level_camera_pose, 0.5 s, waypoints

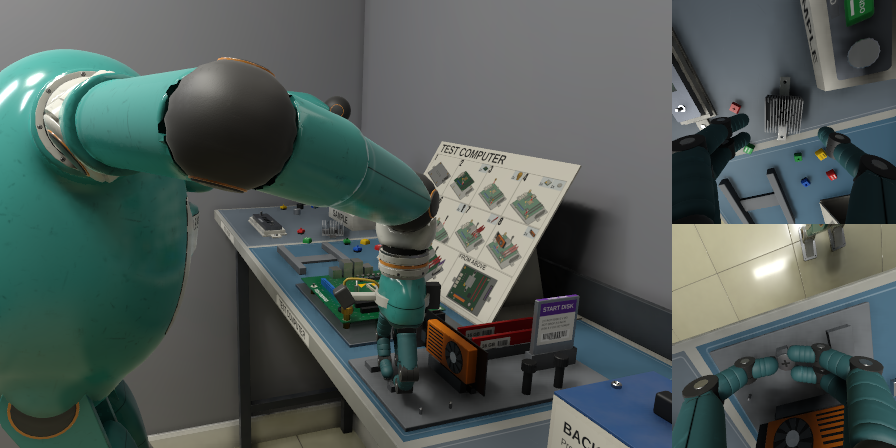R 85 358 650, 0 100 0, -9 0 100, 10, tips 0 -14 129, 12 11 130, -12 14 131. L 0 285 1455, -1 100 1, 100 1 2, 75, tips 0 47 145, 12 -46 146, -12 -46 147. Base. Camera 1223, 0 23 97, 100 -2 0
R521590412500600500491500600010t500500500i500500500m500500500 L500571614499600501600501502075t500500500i500500500m500500500 B500500500

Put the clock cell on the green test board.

R520581419500600500483500599006t500501499i500499499m500498500 L500571614499600501600501502076i500501500
